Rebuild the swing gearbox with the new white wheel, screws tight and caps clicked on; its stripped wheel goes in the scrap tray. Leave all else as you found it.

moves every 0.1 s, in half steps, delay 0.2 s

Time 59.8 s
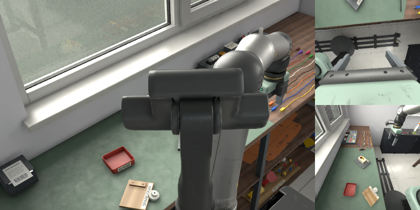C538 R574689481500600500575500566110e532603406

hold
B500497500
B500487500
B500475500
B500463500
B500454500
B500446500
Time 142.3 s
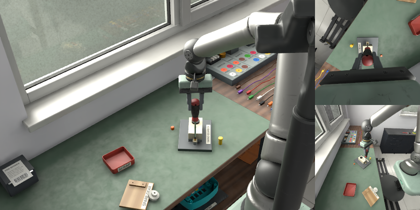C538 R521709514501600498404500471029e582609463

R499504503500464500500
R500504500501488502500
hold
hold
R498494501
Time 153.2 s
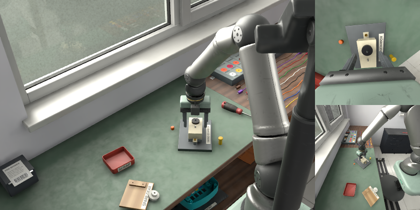C538 R522745528500600499600500490067e554618478

hold
R500502500
R500500500500500500482
hold
hold
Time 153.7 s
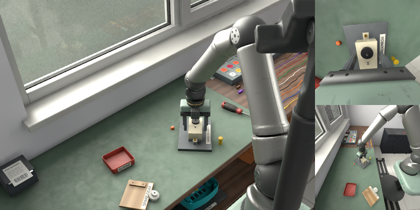C538 R522746528500600499600500490067e554619479

hold
hold
R500500500500500500495
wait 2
R500498500
R500496500
R500494500
R500494500
R500494500
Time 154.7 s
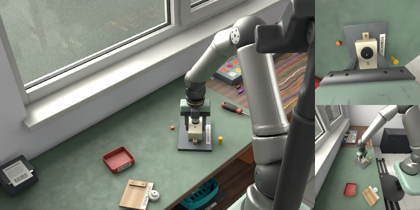C538 R522746528500600499600500490052e554619478

R500494500
R500492500
R500492500
R500492500
R500494500
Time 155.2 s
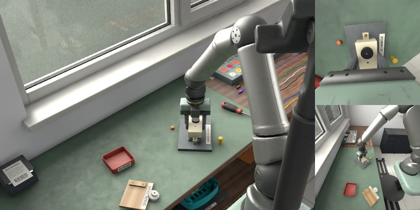C538 R522744528500600499600499490052e554618477

R500496500
hold
hold
R500494500
R500486500
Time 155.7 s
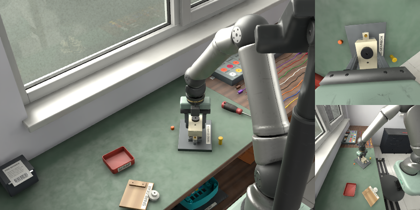C538 R522743528500600499600500490052e554617477

R500474500
R496466500e513486484
R487464495
R476468488
R460472482
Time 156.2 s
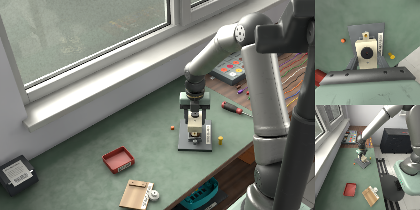C538 R520735527500600499600500490052e556614473

R447476476500498500500
R431484470
R420492464500498500500
R415500462
R410506461501498502500
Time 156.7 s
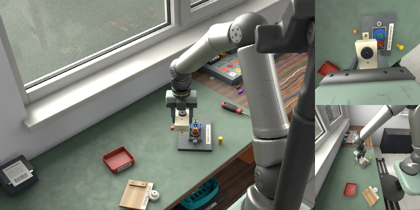C538 R505731520501600500600499491052e549613469

R408508460
R409510458500498500500
R409512458
R410514459500498500500e452522505
R413514462
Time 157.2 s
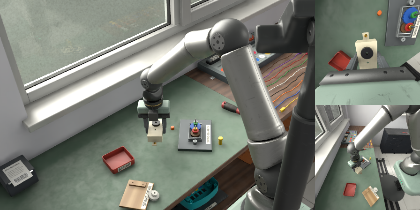C538 R477733508501600500600499493052e535617468

R420518464499498503500
R431520468
R444522475500498500500
R460524482
R473524487
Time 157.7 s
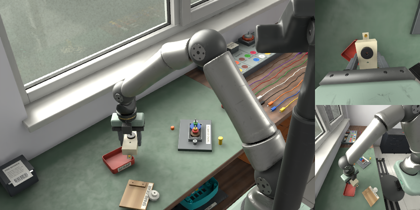C538 R457739499500600499600500495052e522624468

R487518495
R497514497
hold
R500502500
hold
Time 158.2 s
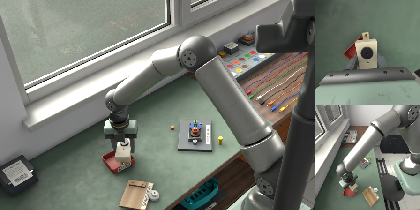C538 R455743498500600499600500495052e518627469

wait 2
R502502499
R504504500
R506506500
R506506500
R503508501
R501508502
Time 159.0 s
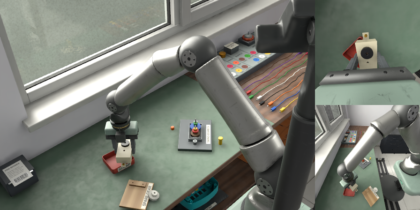C538 R456744497500600499600500495052e519627469

R500510500
R500510500
R500510500
R500508500
R500500500
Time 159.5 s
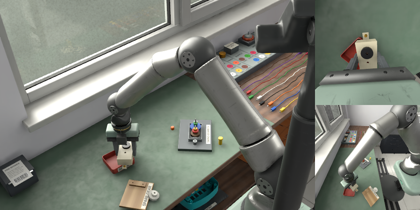C538 R456747498500600499600500495052e518628470

hold
hold
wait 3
R500500500500500500513
hold
hold
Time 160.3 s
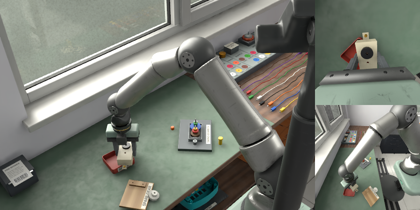C538 R456747498500600499600500495052e518628470

hold
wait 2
R500492500
R500480500
R500466500
R500458500
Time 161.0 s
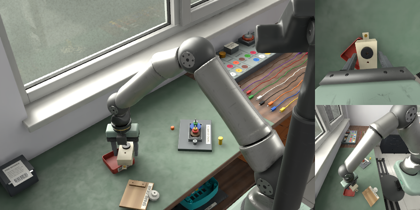C538 R456745498500600499600500495065e518627469

R505460502
R516468507
R534472514
R554476521500502500474
R572480529
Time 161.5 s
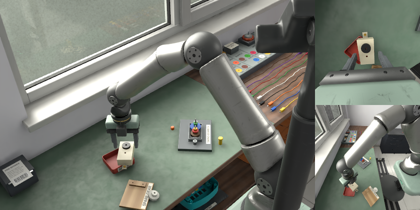C538 R460735499500600500600500495065e524621466

R586484536500502500500
R591488538
R593492537500502500500
R594494539
R594494539499502498500e552486505
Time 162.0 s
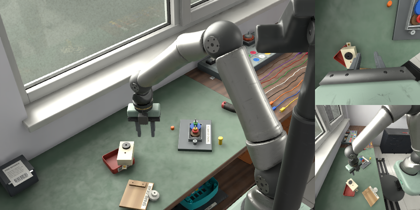C538 R483730509500600500600500493039e538614466

R591496538499504498500e550490505
R592498540
R591504538500502500500
R585508534
R570514527
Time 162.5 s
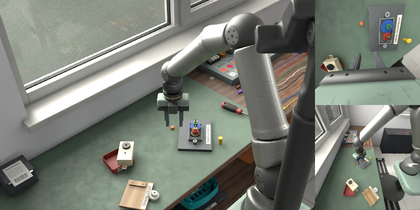C538 R507730519500600500600500491039e551611467

R552518522
R531520513500502500500
R515516505
R503510503
hold
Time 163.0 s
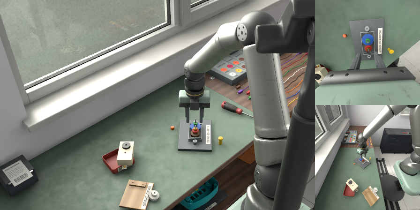C538 R522734524500600499599500490039e556612470

hold
hold
R500510500
R500524500
R500538500
